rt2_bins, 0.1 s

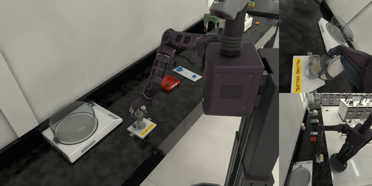R 447 -216 97, 1 1 -100, 95 30 1, 47, tips 13 8 104, 18 68 105, 3 68 105, -11 63 102, -23 65 92. Base. Camera 181 689 970, 21 -77 -60, -98 -18 -10

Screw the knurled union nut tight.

0 128 128 128 128 129 87 151 127 126 128 128 128 128 128 128 128 128 128 128 128 128 128 128 128 128
